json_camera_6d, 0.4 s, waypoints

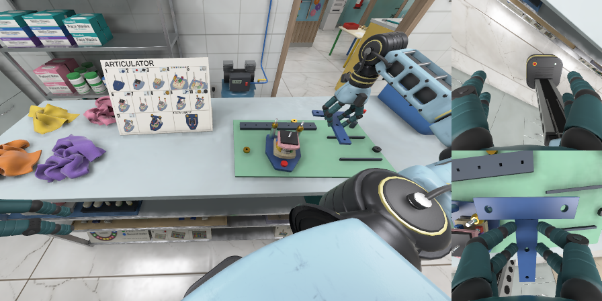R 386 -106 559, 2 64 76, 99 7 -8, 26, tips 19 -21 130, 19 21 131, -19 21 131, -19 -21 130. L -345 152 262, 0 65 76, 84 -42 35, 112, tips 19 66 131, 19 -66 131, -19 -66 131, -19 66 131. Base. Head -33 50. Camera 512, 0 -65 -76
{"right": {"position": [0.386, -0.106, 0.559], "rotation": [0.100, -0.762, 0.640, 0.995, 0.067, -0.076], "gripper": 0.026, "thumb": [0.019, -0.021, 0.130], "index": [0.019, 0.021, 0.131], "middle": [-0.019, 0.021, 0.131], "ring": [-0.019, -0.021, 0.130]}, "left": {"position": [-0.345, 0.152, 0.262], "rotation": [-0.549, -0.636, 0.542, 0.836, -0.419, 0.355], "gripper": 0.112, "thumb": [0.019, 0.066, 0.131], "index": [0.019, -0.066, 0.131], "middle": [-0.019, -0.066, 0.131], "ring": [-0.019, 0.066, 0.131]}, "base": [0.000, 0.000, 0.000], "head": [-0.580, 0.868]}

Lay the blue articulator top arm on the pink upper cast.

{"right": {"position": [0.265, -0.105, 0.548], "rotation": [0.175, -0.752, 0.636, 0.985, 0.131, -0.116], "gripper": 0.012, "thumb": [0.019, -0.008, 0.126], "index": [0.019, -0.001, 0.121], "middle": [-0.019, 0.000, 0.122], "ring": [-0.019, 0.000, 0.122]}, "left": {"position": [-0.345, 0.152, 0.262], "rotation": [-0.549, -0.637, 0.541, 0.836, -0.420, 0.353], "gripper": 0.112, "thumb": [0.019, 0.066, 0.131], "index": [0.019, -0.066, 0.131], "middle": [-0.019, -0.066, 0.131], "ring": [-0.019, 0.066, 0.131]}, "base": [0.000, 0.000, 0.000], "head": [-0.580, 0.868]}
